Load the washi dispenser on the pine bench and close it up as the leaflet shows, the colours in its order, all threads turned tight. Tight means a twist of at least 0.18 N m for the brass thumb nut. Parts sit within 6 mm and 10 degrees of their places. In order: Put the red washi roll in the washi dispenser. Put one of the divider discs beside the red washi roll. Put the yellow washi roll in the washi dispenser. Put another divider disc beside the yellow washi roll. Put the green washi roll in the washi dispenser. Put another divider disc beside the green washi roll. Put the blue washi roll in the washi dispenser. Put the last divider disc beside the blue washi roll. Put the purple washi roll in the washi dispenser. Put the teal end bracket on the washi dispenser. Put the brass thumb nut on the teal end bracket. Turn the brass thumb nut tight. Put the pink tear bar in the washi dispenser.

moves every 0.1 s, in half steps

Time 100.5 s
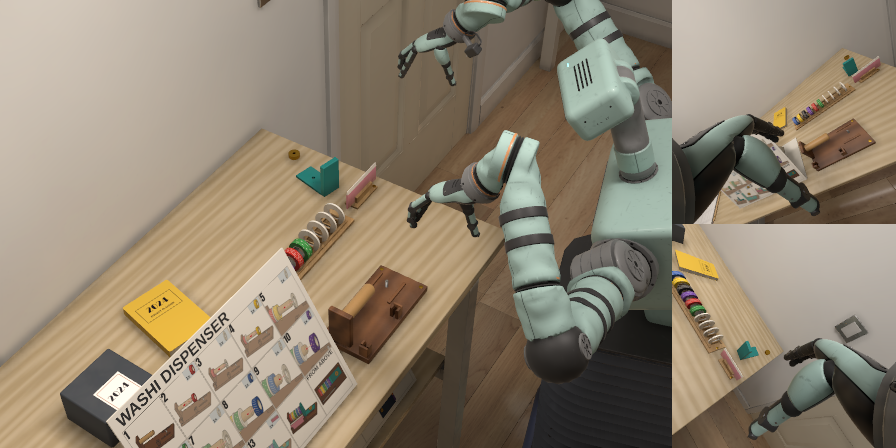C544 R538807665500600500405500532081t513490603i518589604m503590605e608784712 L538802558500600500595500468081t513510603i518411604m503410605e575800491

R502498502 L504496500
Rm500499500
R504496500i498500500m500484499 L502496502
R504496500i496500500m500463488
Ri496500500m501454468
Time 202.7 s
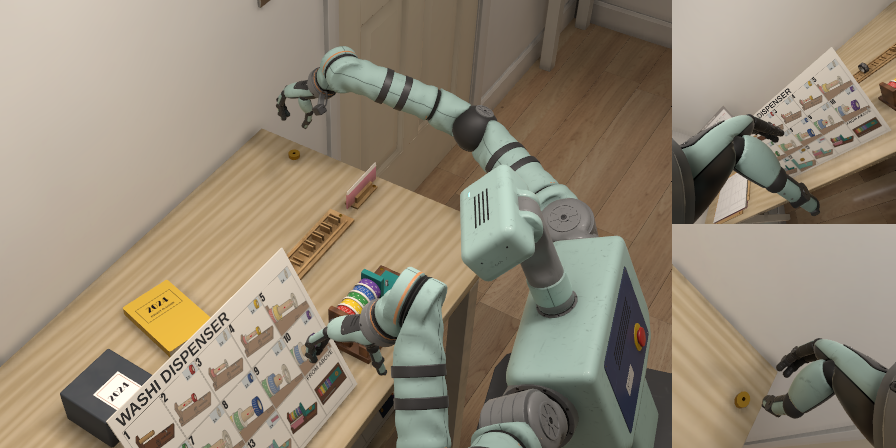C544 R471854692491599506417489555036t513515604i520564605m505564605e563835660 L498802489500600500595500467081t513510603i518411604m503410605e528807426

R493574514502500506500
R500562504
R502542498502500504500
R500518496
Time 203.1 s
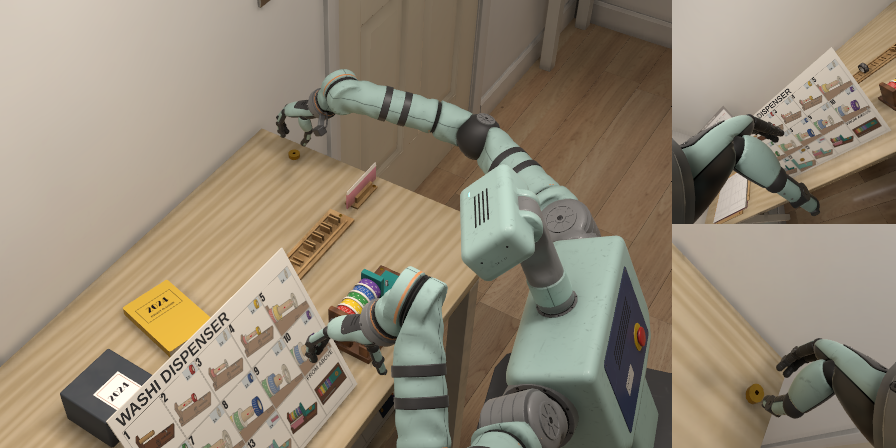C544 R470867694489599508417486554036t513515604i520564605m505564605e566842662 L498802489500600500595500467081t513510603i518411604m503410605e528807426

R502502496
R502498496
hold
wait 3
R502494496
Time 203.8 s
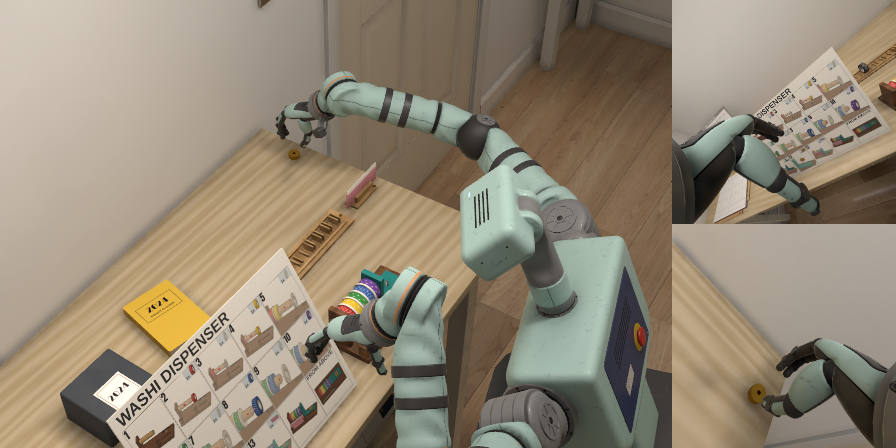C544 R470867693488599508417486554036t513515604i520564605m505564605e566842662 L498802489500600500595500467081t513510603i518411604m503410605e528807426

hold
hold
hold
R502508498
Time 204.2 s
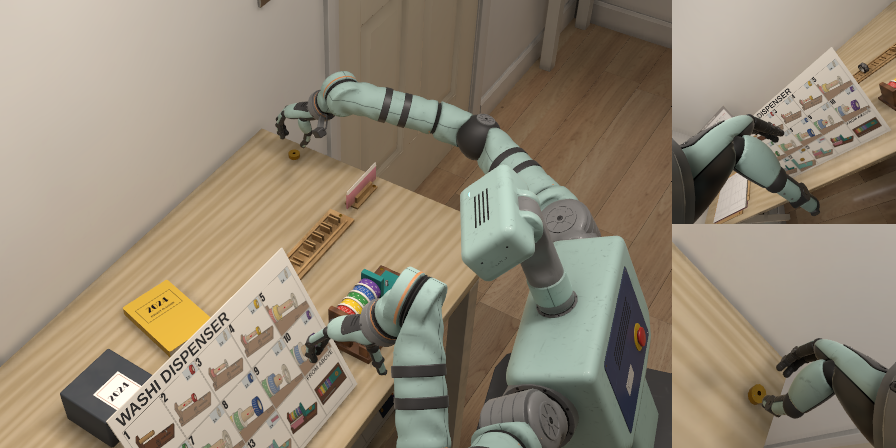C544 R470867693488599508417486554036t513515604i520564605m505564605e566842662 L498802489500600500595500467081t513510603i518411604m503410605e528807426

R502518498
R502528498
R500534498
R502530498
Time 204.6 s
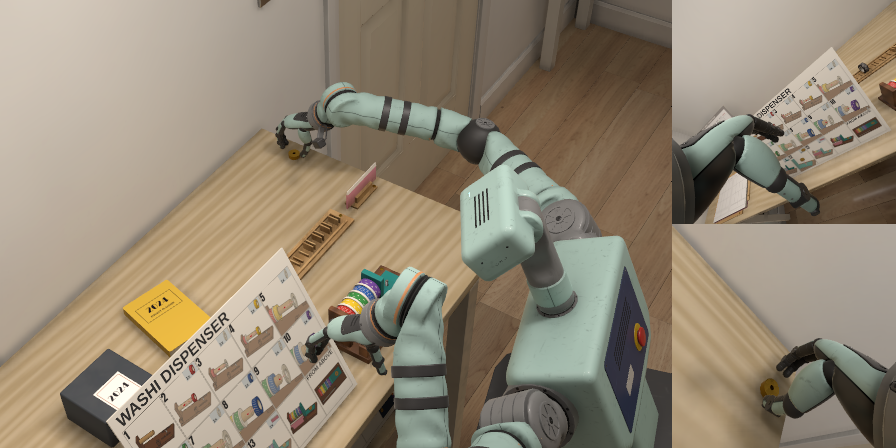C544 R469875693488599508417486554036t513515604i520564605m505564605e567845662 L498802489500600500595500467081t513510603i518411604m503410605e528807426

R502522500
R502510500
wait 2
Rt500499501
Rt500502501i500497500m500498500
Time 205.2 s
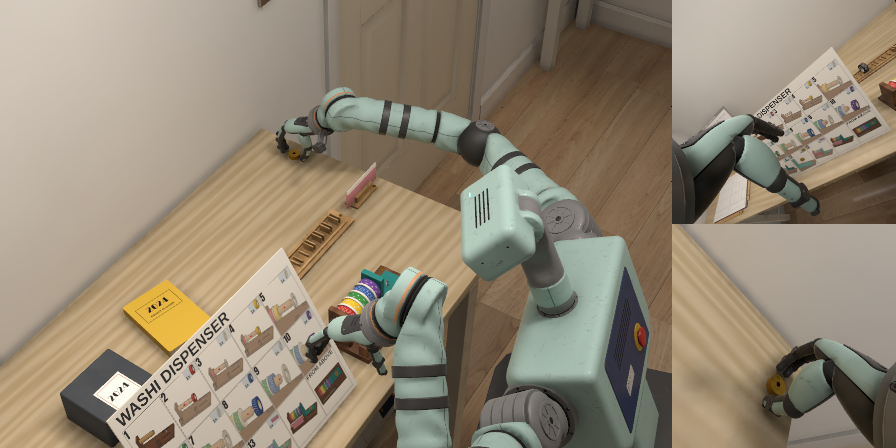C544 R469877693488599508417486554036t513516604i520564605m505564605e567846662 L498802489500600500595500467081t513510603i518411604m503410605e528807426

Rt500507501i500491500m500492501
Rt500511500i500489500m500489500
Rt500504500i500499500m500499500
Rt500508498i500497499m500497499
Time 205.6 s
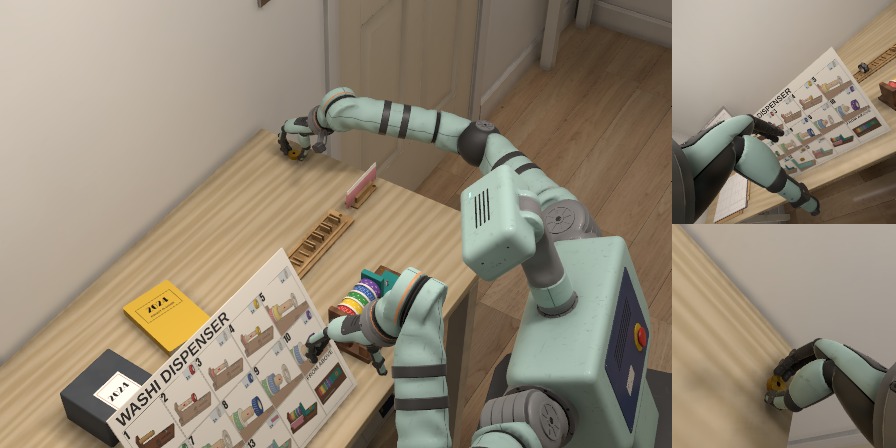C544 R469877693488599508417486554022t513522605i520555606m505557605e567846662 L498802489500600500595500467081t513510603i518411604m503410605e528807426

Rt501512496i499495498m500495498
R502496500t501514496i499493498m500493498
R504480500t501510497m500495498
R504460498t500507498i500496499
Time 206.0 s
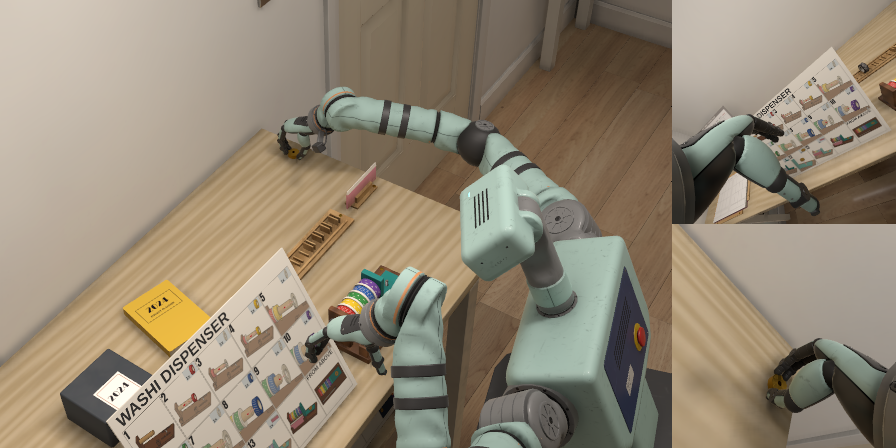C544 R469876693488599508417486554019t513525604i520555605m506557605e567846662 L498802489500600500595500467081t513510603i518411604m503410605e528807426

R502434498
R502412498m499496499
R502404498t501508498
R502408498
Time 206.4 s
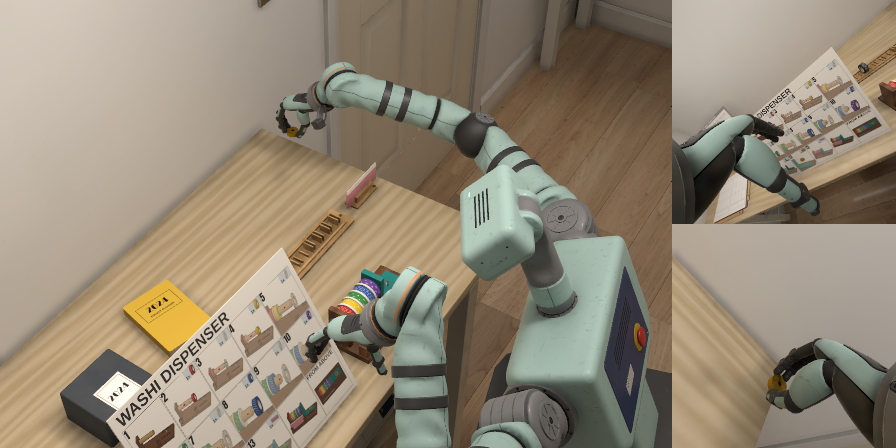C544 R469859693488599508417486554019t513524604i520554605m505556605e564839661 L498802489500600500595500467081t513510603i518411604m503410605e528807426

R504428498
R504450500
R502474500500500500500
hold
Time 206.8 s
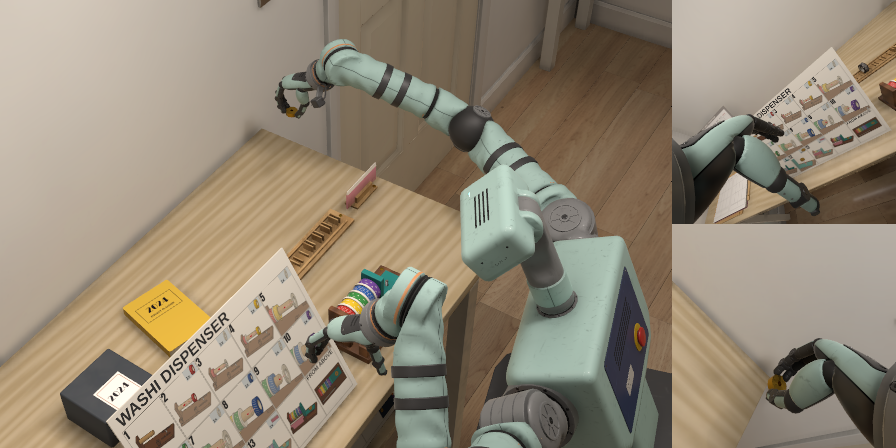C544 R470848693488599507417486554019t513524604i520554605m505556605e561834659 L498802489500600500595500467081t513510603i518411604m503410605e528807426

R502496498
hold
B499500500
B490499500
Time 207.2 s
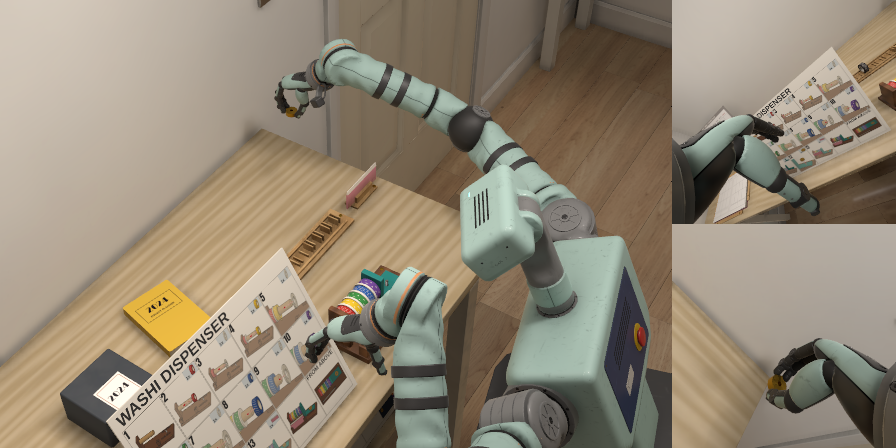C544 R470848693489599507417486554019t513524604i520554605m505556605e561834659 L498802489500600500595500467081t513510603i518411604m503410605e528807426

B476496500
B463494501
B457494501
B460494500
